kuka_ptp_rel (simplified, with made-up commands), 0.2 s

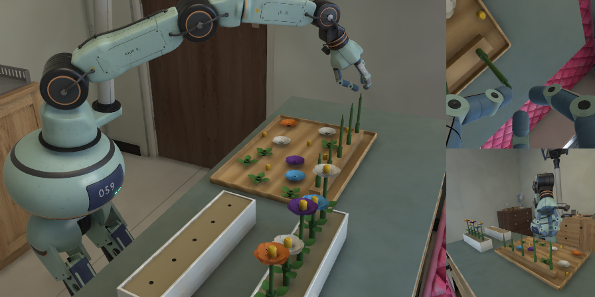R joints -41 57 36 -6 49 17, 616 526 197, 41 34 -85, 80 32 51, 20, tips 0 -18 147, 16 9 147, -16 10 147. Torso joints 274. Base. Camera 911 -841 699, -43 77 -46, 88 48 -3

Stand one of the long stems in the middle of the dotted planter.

PTP_REL {A1 0.06, A2 0.10, A3 1.35, A4 -0.09, A5 -1.45, A6 0.14}
GRIP(20.6)
